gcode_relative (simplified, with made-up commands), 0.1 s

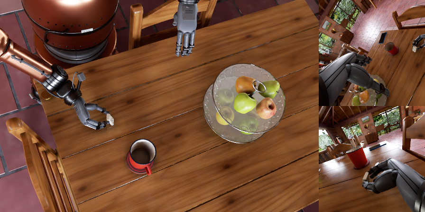R 551 103 835, 13 92 -37, 99 -14 -1, 20, tips 12 22 104, 17 56 105, 4 53 104, -10 49 102. L 432 304 1142, 0 0 -100, -100 0 0, 81, tips 13 10 103, 18 -89 104, 3 -89 105, -11 -90 102. Camera 958 55 1976, -35 19 -92, 12 98 16

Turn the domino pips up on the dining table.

T1 G91 G1 X0.4 Y-0.3 Z-1.3 A0.0 B0.0 C0.0 S4.5
